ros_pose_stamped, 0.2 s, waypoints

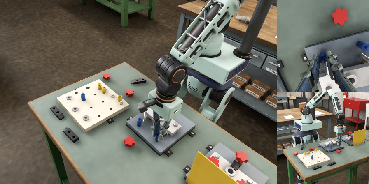R 482 143 926, 0 0 -100, -1 -100 0, 17. Base. Camera 907 434 1543, -55 -53 -65, -73 68 7
pose: {position: {x: 0.4817, y: 0.1429, z: 0.9260}, orientation: {x: 1.000, y: -0.005, z: -0.001, w: 0.000}}
gripper: {position: 0.0166}
base: {forward: 0.0000, left: 0.0000, turn_left: 0.000}

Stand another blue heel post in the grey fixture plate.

pose: {position: {x: 0.4817, y: 0.1429, z: 0.9200}, orientation: {x: 1.000, y: -0.005, z: -0.001, w: 0.000}}
gripper: {position: 0.0000}
base: {forward: -0.0001, left: 0.0000, turn_left: 0.000}
